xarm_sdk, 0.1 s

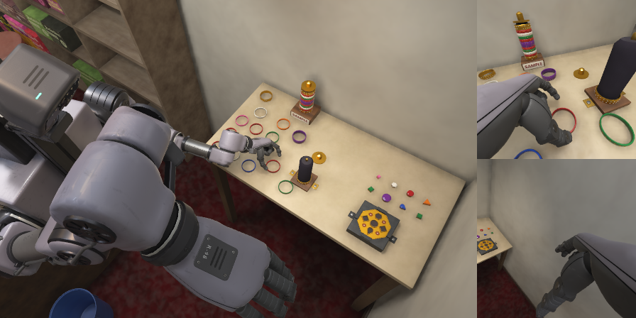R 603 -143 764, 0 0 -100, 100 0 0, 96, tips 15 -12 123, 26 105 124, 5 106 125, -16 106 122, -40 102 103. L 456 440 40, 45 -19 -87, -32 -95 4, 44, tips 15 -6 125, 24 -86 126, 5 -44 74, -11 -40 66, -27 -37 59. Base. Camera 674 -231 1222, -25 46 -85, 94 34 -9
right.set_servo_cartesian([602.5, -143.2, 764.2, 180.0, 0.0, 90.0])
right.set_gripper_position(850)
right.move_thumb(15.0, -12.0, 123.1)
right.move_index(25.9, 105.4, 124.4)
right.move_middle(5.0, 106.3, 125.3)
right.move_ring(-16.1, 106.2, 121.7)
right.move_little(-39.7, 102.0, 103.2)
left.set_servo_cartesian([455.6, 440.1, 40.0, 177.1, -29.5, -17.3])
left.set_gripper_position(389)
left.move_thumb(15.4, -6.1, 124.7)
left.move_index(24.1, -86.4, 125.5)
left.move_middle(5.0, -43.7, 73.9)
left.move_ring(-11.3, -39.9, 66.0)
left.move_little(-27.0, -37.5, 59.3)
base.move(0.0, 0.0, 0.0)

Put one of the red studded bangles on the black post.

left.set_servo_cartesian([455.6, 440.1, 36.0, 177.1, -29.5, -17.3])
left.move_thumb(15.3, -6.2, 124.7)
left.move_index(23.7, -86.7, 125.5)
left.move_middle(5.0, -43.7, 74.0)
left.move_ring(-11.5, -39.9, 65.3)
left.move_little(-27.0, -37.3, 59.1)
base.move(0.0, -0.1, 0.0)
